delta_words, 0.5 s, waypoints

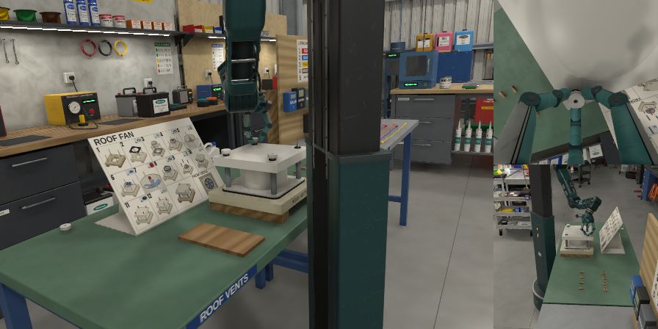R 12 239 1242, -1 100 0, -100 -1 -3, 22, tips 0 -19 151, 17 10 152, -18 10 151. Base. Camera 1233, -2 26 97, 100 6 0

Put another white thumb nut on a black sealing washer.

R right 1 down 1 ccw 7 tipright 1 open 6t500496500i503502501m497502501 B500500500
